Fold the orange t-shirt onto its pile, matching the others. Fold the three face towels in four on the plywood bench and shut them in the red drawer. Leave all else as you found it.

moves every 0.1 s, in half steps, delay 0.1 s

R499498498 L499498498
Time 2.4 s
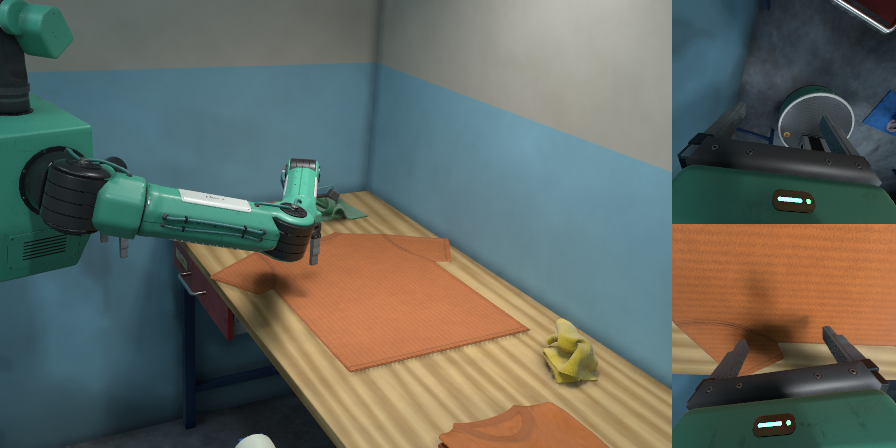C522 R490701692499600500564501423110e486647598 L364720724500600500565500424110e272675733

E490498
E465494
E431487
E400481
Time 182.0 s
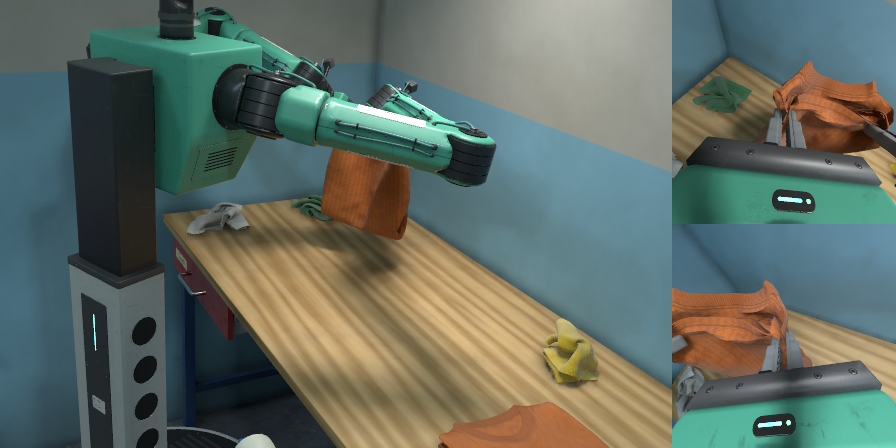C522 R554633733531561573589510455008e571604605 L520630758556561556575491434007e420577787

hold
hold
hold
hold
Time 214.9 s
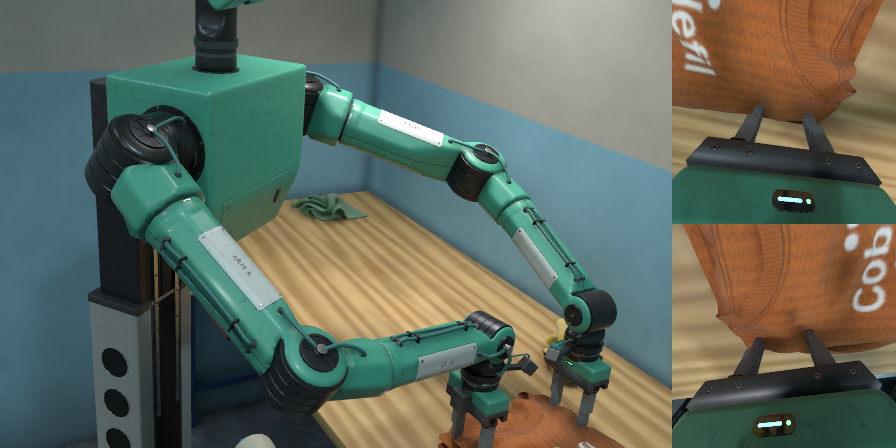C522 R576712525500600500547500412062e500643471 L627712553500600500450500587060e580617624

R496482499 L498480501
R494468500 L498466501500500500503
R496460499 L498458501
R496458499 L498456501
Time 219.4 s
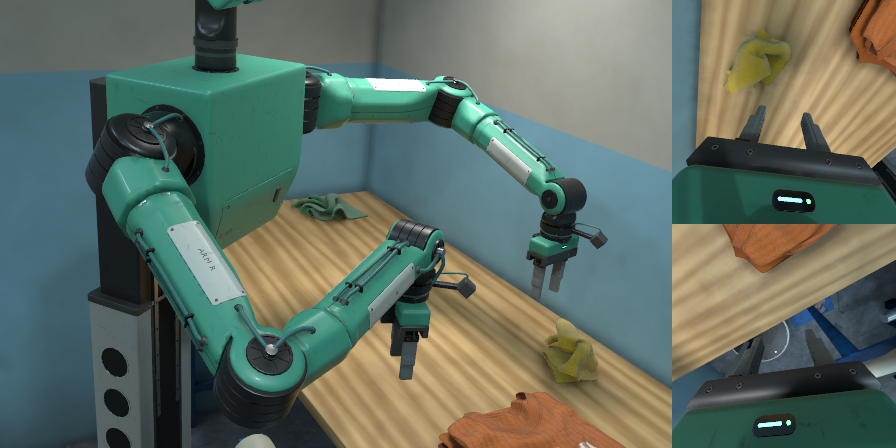C522 R541672524500600500513500401062e487633449 L626680614500600500425500434053e571595684

L513514521499464498497
L513514521500464500500
L515514522500464500500
L515514521502464499500
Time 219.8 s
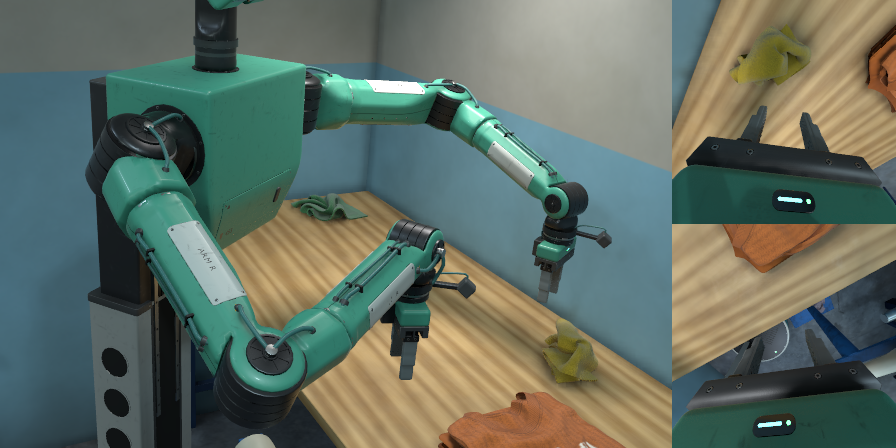C522 R541672524500600500513500401062e487633449 L629684619500600500446500416050e570597684

L513516521502462499500e504502492
L513516521500464500500
L513512523500464500496
L513514523500464500500
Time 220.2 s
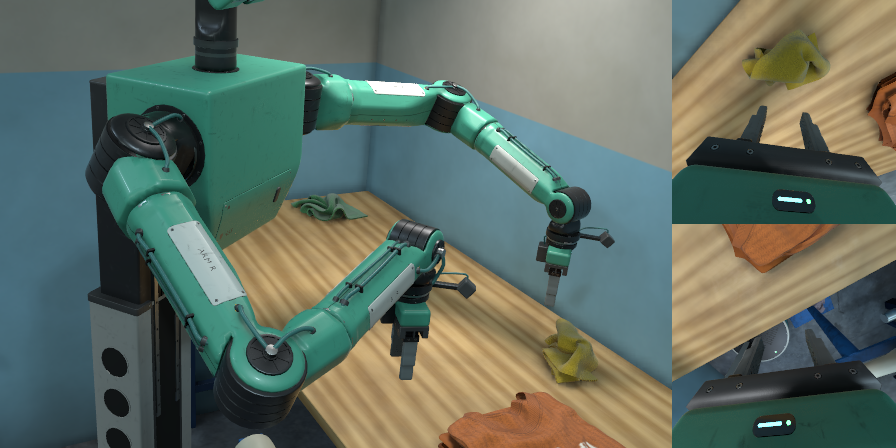C522 R542672524500600500513500401062e487633449 L633688624500600500471500404050e570598684

L513514521500464500500
L513516521500464500500
L513514521499464498497
L515514521501464497500
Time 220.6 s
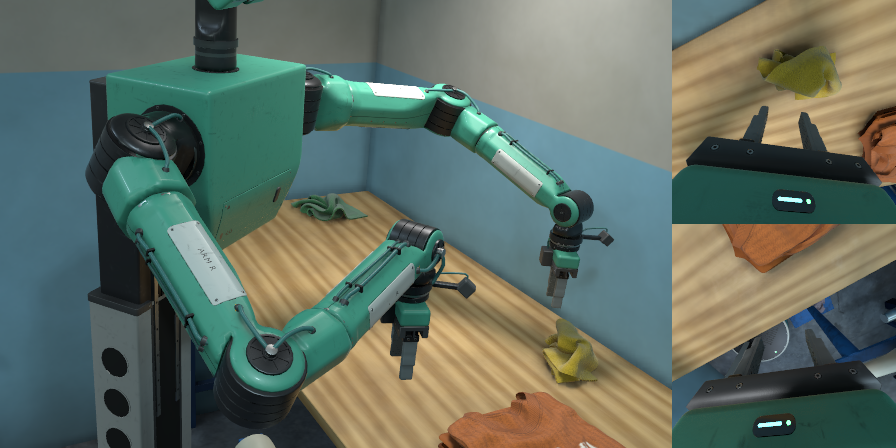C522 R542672524500600500513500401062e487633449 L636691629499600500498500400046e570600684

L513514521502464499500
L513514521500462500500e508506487
L515514521500462500497
L515514521500464500500
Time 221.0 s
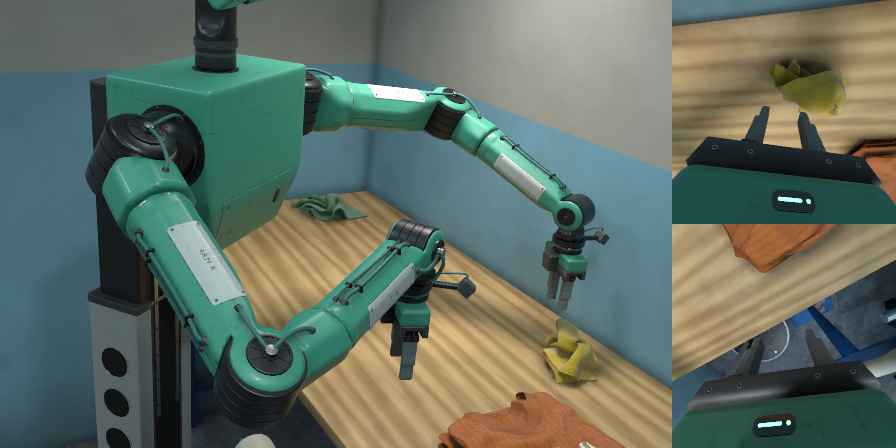C522 R542672524500600500513500401062e487633449 L639695634500600500525500403043e570602683

L513516521500468500500
L513526521499480498500
L512538517
L511544515
